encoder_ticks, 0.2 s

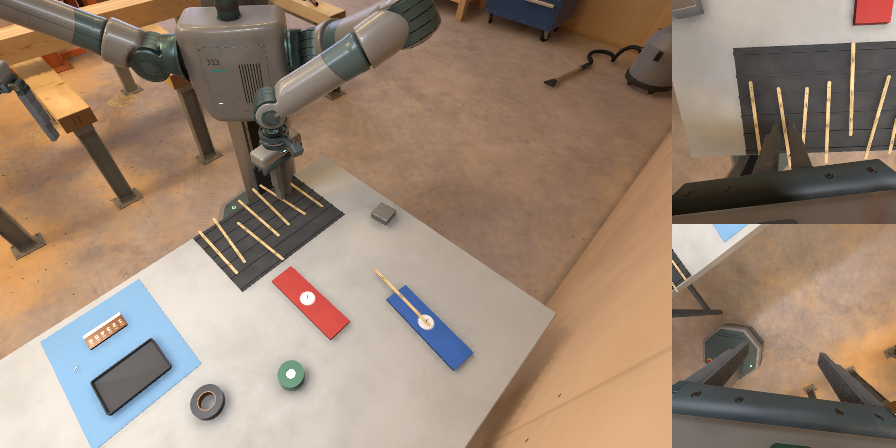R joints -4 119 22 113 -56 93 -149, 420 -459 1087, 0 0 -100, 0 -100 0, 128. L joints 126 28 -124 127 -71 61 131, 456 121 895, 0 0 -100, 72 -69 0, 15. Torso joints 579. Base. Camera 1165 210 1608, -63 5 -77, 8 100 0
2004,3408,2299,3336,1409,3104,351,128,3483,2368,642,3497,1239,2742,3540,15,579,0,0,2048

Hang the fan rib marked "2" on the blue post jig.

2005,3407,2299,3336,1409,3104,351,128,3479,2367,641,3499,1235,2739,3544,15,579,0,0,2048
